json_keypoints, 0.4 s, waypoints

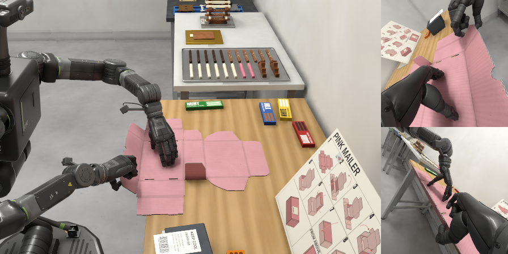R 432 -148 37, 32 33 -89, 61 64 46, 28, tips 16 17 106, 16 77 108, 6 44 74, -10 40 66, -21 39 59. L 527 6 16, 2 -1 -100, -41 91 -1, 96, tips 15 12 123, 21 -106 124, 4 -107 125, -13 -107 122, -28 -104 102. Base. Camera 609 -1194 896, 2 84 -54, 100 -3 0
{"right": {"points": [393.5, -187.7, 143.8, 417.1, -163.1, 26.2, 446.5, -132.0, 48.5], "thumb": [16.1, 17.2, 106.5], "index": [16.1, 77.0, 107.8], "middle": [6.2, 43.8, 74.1], "ring": [-9.7, 40.2, 65.7], "little": [-21.3, 39.1, 59.5]}, "left": {"points": [525.5, 7.2, 135.6, 503.3, 59.1, 14.9, 551.4, -46.5, 16.4], "thumb": [15.5, 11.9, 123.1], "index": [21.0, -106.0, 124.1], "middle": [3.9, -106.7, 124.8], "ring": [-12.5, -106.9, 121.5], "little": [-28.1, -104.4, 102.2]}, "base": [0.0, 0.0, 0.000]}

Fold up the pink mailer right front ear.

{"right": {"points": [425.6, -183.9, 175.8, 450.7, -159.0, 58.6, 480.6, -129.2, 81.1], "thumb": [15.3, 17.1, 106.3], "index": [16.0, 76.8, 106.9], "middle": [6.2, 43.3, 74.7], "ring": [-9.8, 40.3, 65.3], "little": [-21.3, 39.5, 58.9]}, "left": {"points": [526.1, 4.7, 123.9, 501.1, 61.3, 5.9, 548.3, -44.6, 2.1], "thumb": [15.4, 11.8, 123.3], "index": [21.1, -105.7, 124.2], "middle": [4.7, -103.7, 126.7]}}
